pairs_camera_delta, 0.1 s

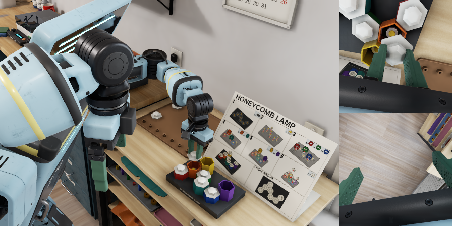R -107 88 631, -4 83 56, 15 -55 83, 110. L 92 145 1247, -4 83 56, -69 -42 58, 27. Base. Camera 927, 4 -83 -55

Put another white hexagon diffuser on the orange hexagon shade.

R: position x=+0 y=+0 z=+0 | L: position x=+2 y=+10 z=-6 rotation rx=-0.2 ry=+0.0 rz=-0.1 grip=-6
